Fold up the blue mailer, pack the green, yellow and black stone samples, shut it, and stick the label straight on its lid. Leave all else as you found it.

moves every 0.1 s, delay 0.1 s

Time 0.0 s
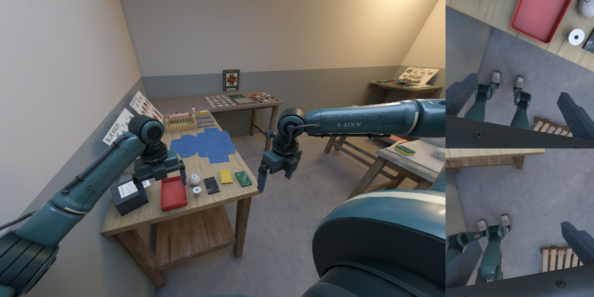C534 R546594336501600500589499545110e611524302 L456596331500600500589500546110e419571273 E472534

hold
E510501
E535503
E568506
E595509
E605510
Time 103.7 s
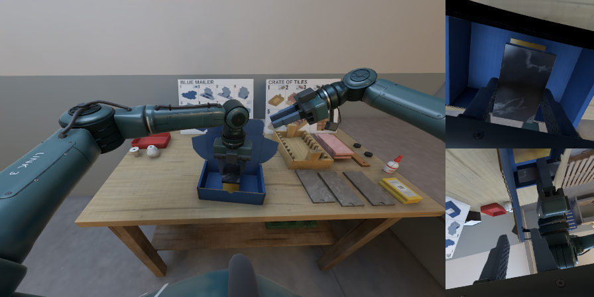C537 R541552354414550512488503401030e616537279 L510595339500600499599500489058e439539317 E506537

L500499500
hold
hold
hold
L500506500
L500514500
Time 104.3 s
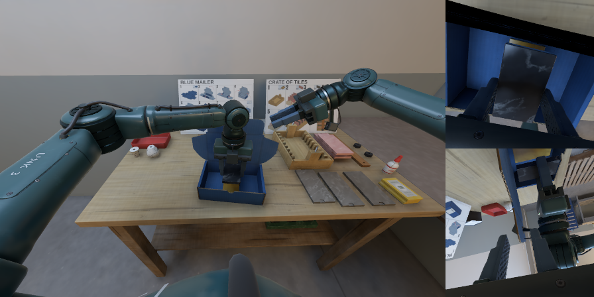C537 R540552354414550512488503401030e616537279 L510596339500600500599500488058e438539317 E506537

L500521500
L500524500e501510501
L500520500e501508500
L500513500e500504500
L500506500
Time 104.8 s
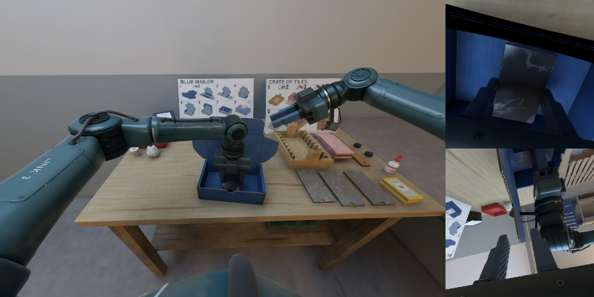C537 R541551354414550512488503401030e616537279 L510607339500600499599500488058e439543317 E506537

hold
hold
R500500500
L500501500500500500516
hold
hold
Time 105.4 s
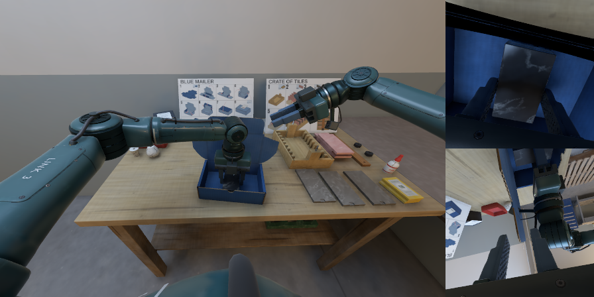C537 R540551354414550512488503401030e616537279 L510607339500600500599500488069e439543317 E506537

hold
L500499500
L500492500
L500482500500500499460
L499470500500500498460
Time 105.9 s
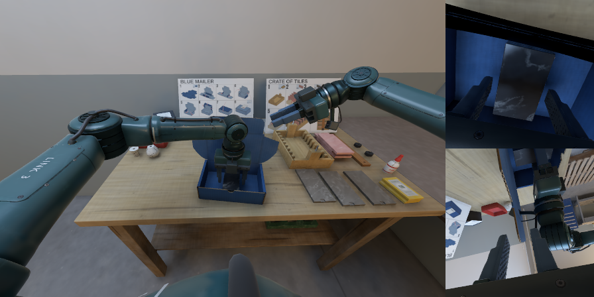C537 R540551354414550512488503401030e616537279 L510603339501600500599499488072e438542317 E506537

L496462500499500497460
L489473500498500491460
L484489500498500486460
L481497501498500484460
R499500500 L482499502498500483464
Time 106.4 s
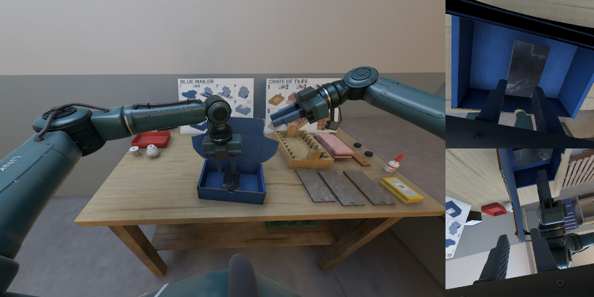C537 R541551354414550512488503401030e616537279 L504591339520598497597480488027e423541314 E506537

R496503500 L482499501498500483500e459514484
R490506501 L481499501498500483500e462513482
R482510502 L481499501498500483500e464514480
R477514503500500500490 L481500501498500483500e467514479
R481512503 L482501502498500483500
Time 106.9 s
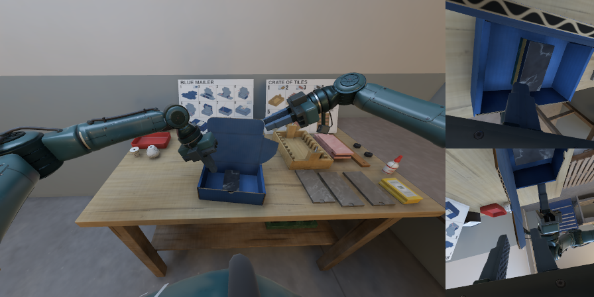C537 R532556355414550512488503401023e614538281 L492591340553584493584446490000e402549304 E506537

R487507502500500500472 L483503502498500484500
R494503501 L484506501498499485500
R498501500 L486509501498499488500
L492510501499500493500
L497510500500500497500
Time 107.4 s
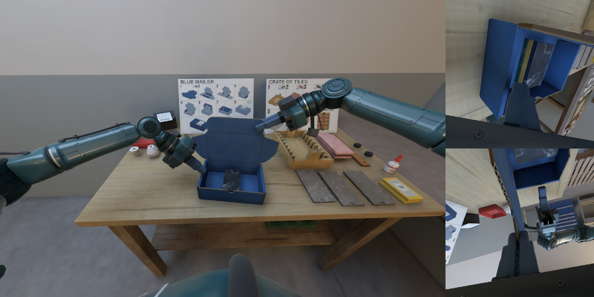C537 R530558355414550512488503401002e612539283 L486595340570571491571430492000e392557295 E506537

L500506500500500499500
hold
hold
R500500500503499500500
R500500499506499499500
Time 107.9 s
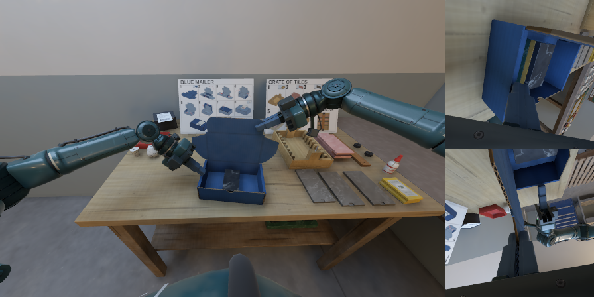C537 R530558355414550513488505401002e613539283 L486596340571570492570429492000e392557294 E506537

R500501498511499499500
R500501497515499498500e510501490
R499502496517499498500
R499502497517499498500
R499502497517499498500
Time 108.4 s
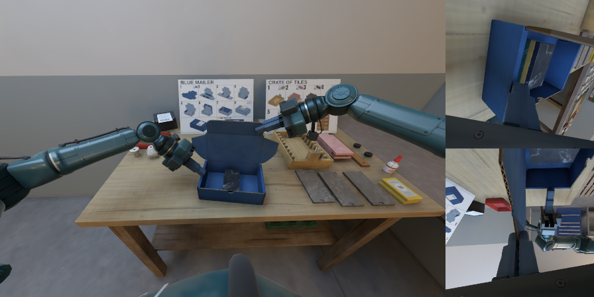C537 R529558353416547528488534407002e618541278 L486596341571570492570429492000e392558294 E506537

R500503498518499498500
R500503498518499498500e509504488
R500504498517499498500
R499504499517499498500
R499505499518499498500
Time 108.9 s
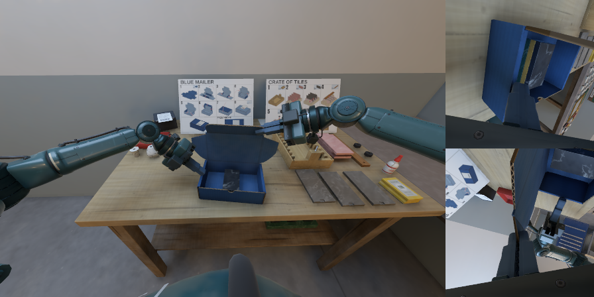C537 R529559352418540541490560421002e622543272 L486596341571570492570429492000e392557294 E506537

R499505498518499498500
R499506498517499498500
R499506499516499498500
R499506499516499498500
R499507499517499498500
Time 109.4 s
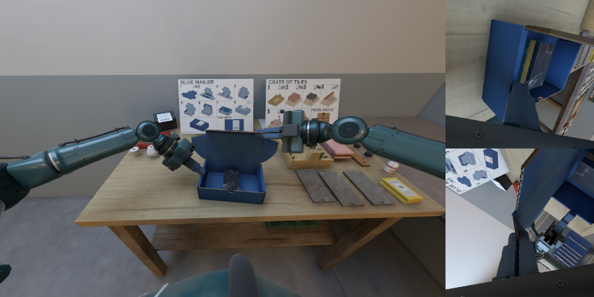C537 R529560351420528552493583445002e625547267 L486596341571570492570429492000e392557294 E506537

R499507500517499498500
R499507500516498498500
R498508500516498498500
R498508500516498498500
R497508500516498498500
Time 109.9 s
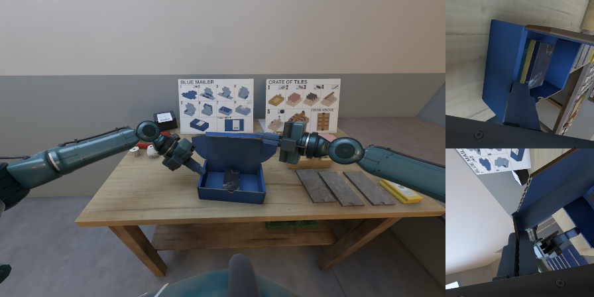C537 R530562350420512559496597475002e626557264 L486596341571570492570429492000e392557294 E506537

R497508500516498498500
R497507500516498498500
R497507501516498498500
R498507503515500498500
R498506503512501498500
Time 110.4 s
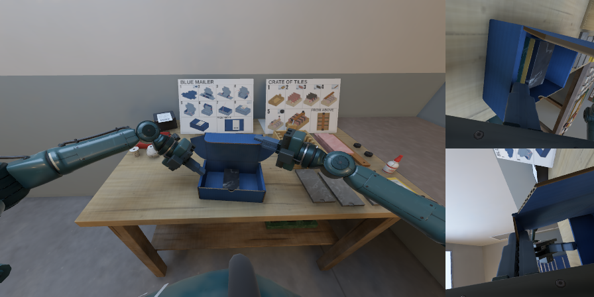C537 R529565350419497559501600506002e620578259 L486596341571570492570429492000e392557294 E506537

R499505502508501499538
R500503501501501499500
R501500500494501500500
R504497498489501501500
R507495496486500500500
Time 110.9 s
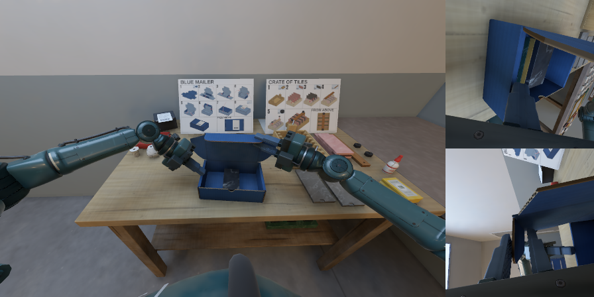C537 R530565349420498560500600504031e621577259 L486596340571570492570429492000e392557294 E506537

R510495495489495497500
R511498495493489495500
R511500496496486494500
R511499496499484494500
R511498495499484493500
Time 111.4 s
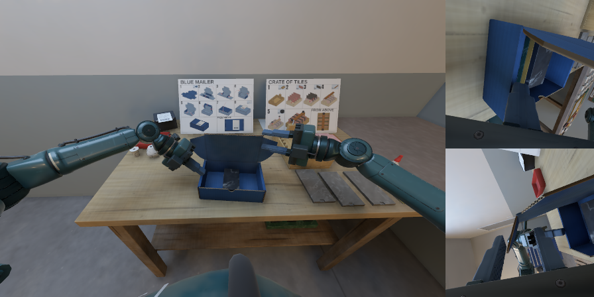C537 R536563346409513539512599493040e623572260 L486596340571570492570429492000e392557294 E506537

R511499495499484493500
R511499496499484493500
R512500496499485493460 L499503500
R516504499499487490500 L496498502
R519510503498491487500 L491493504
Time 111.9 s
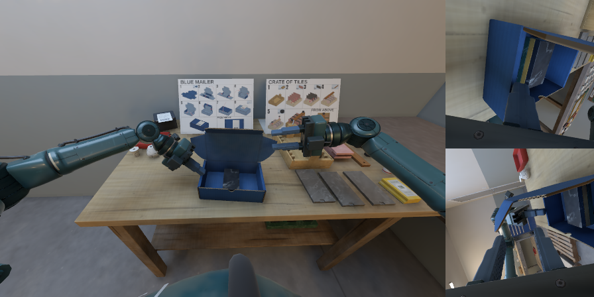C537 R542563344405527516527596496030e620568268 L485595341571570491570429492000e392557294 E506537

R521513507498495484500 L482484510
R521516510498498483500e499482510 L475479514
R519518511498500483500 L472478520
R516518511498500483500 L473480525
R511518511498500483500 L480481528
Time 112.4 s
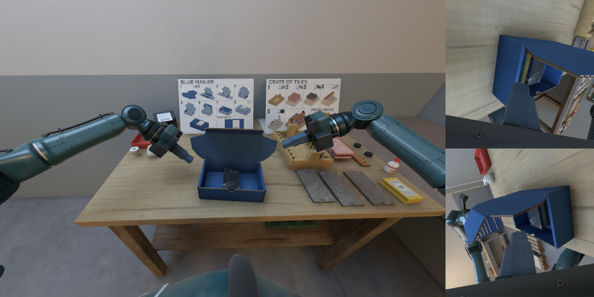C537 R553572349417555509555583494000e618560274 L472585350570570491570429492000e391553294 E506537

R506517510499501484500 L489481529
R502513507499501487500 L497486524
R500508504499500492500 L502491515
R499504502500500496500 L503496507
hold
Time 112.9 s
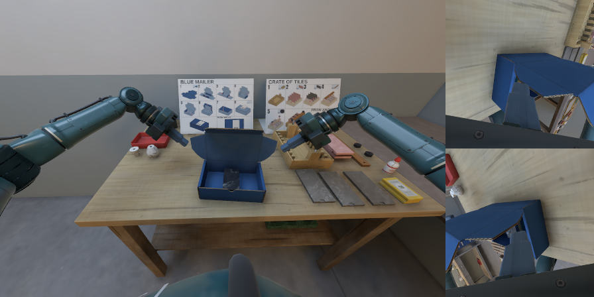C537 R554578353430571509570571491000e615557278 L470578360570570491570429492000e397551300 E506537

hold
hold
R494501506500497500500 L502501499500498500500
R489501511500496500500 L505500499500496500500
R489500509499497500500 L506500499500497500500
R493500504 L506500499
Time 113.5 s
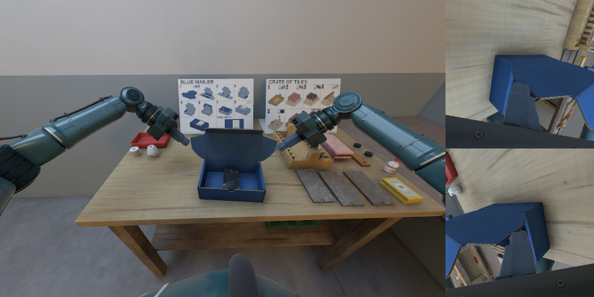C537 R551578355430571506571571494000e611556283 L472578360571571494570429495000e396551299 E506537

R496500500 Le500498500
hold
hold
R496500497 L504500496
R495500494 L504501493
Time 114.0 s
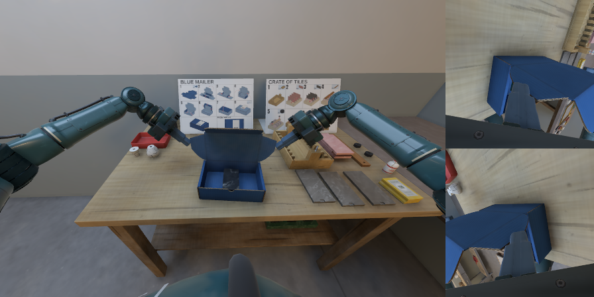C537 R551578356430571505571570494000e611556283 L472578360570571494571429495000e396550299 E506537

R493500491 L505501491
R492500489 L506501489
R491500488 L507501487
R490501487 L508501486
R488501487 L510501486
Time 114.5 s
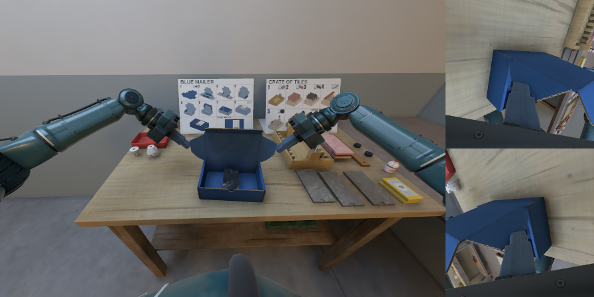C537 R549578351430571505571570494000e614557279 L473578355570571494571430495000e393551296 E506537

R486501488 L512501486
R484501490e503499497 L514501488
R483501493 L515501491
R483501497 L517501495
R482501501 L517501498e506497506
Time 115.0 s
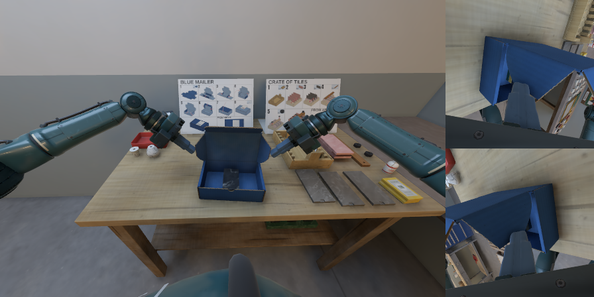C537 R542578346430571505571570494000e615557279 L479578348570571494571429495000e393551296 E506537

R482501502 L517501499
R483501501 L517500499
R483501500 L517500499
R486501500501500500500 L514500499
R499500498 L500499499
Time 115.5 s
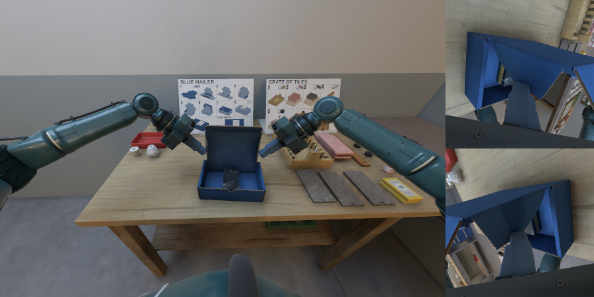C537 R533579346430571505571570494000e611558282 L488579347570571494571430495000e397551300 E506537

R516499497500500500500 L483499499
R534498497 L466498502
R543497500499501500540 L457497506499499500540
R533495505495505500540 L468495510495495500540
R516494510490509501540 L485495511490491500540
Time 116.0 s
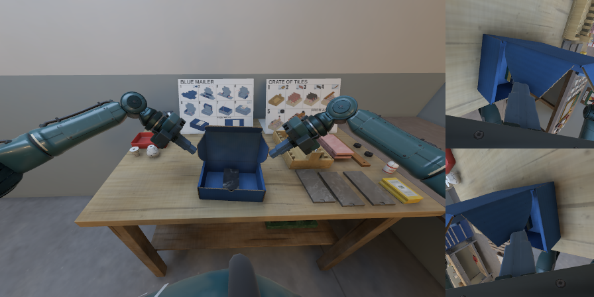C537 R547577345430571506571570492005e617557277 L474577349571571494571429497006e390551294 E506537

R504496511488512501540 L497496511488488501540
R498498508488513500540 L503498508487487502540
R496498507487513500540 L506498506487487501540e506492507
R495497507487514500540 L505498507487487501540e505494505
R495497507487514500540 L505497507487487501540e506496506
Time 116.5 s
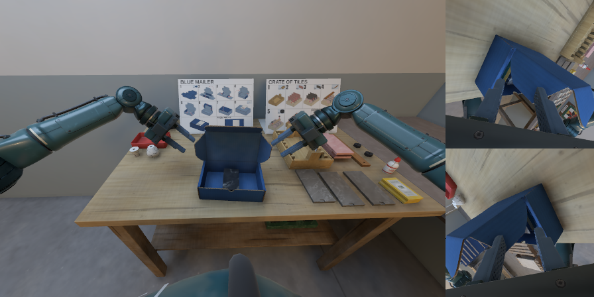C537 R548576350430571505564566460050e614555280 L474575354571570494569434530051e393548297 E506537

R496498507488513501537 L505498506488488501536
R497499506491510501500 L504498505491490501500
R498498504494506500500 L503499503494493500500
R499499502497503500500 L501499501497497500500
hold
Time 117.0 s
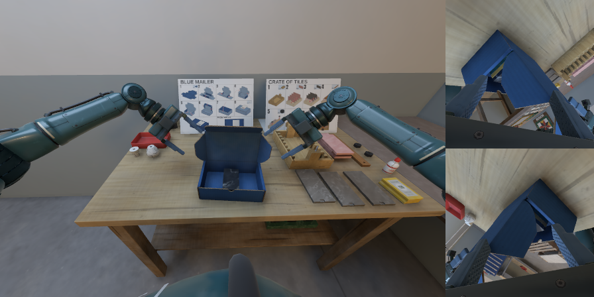C537 R546574353430571505554558438091e612554283 L476574356571570494562442553091e395547299 E506537

hold
hold
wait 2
R501500499
hold
hold
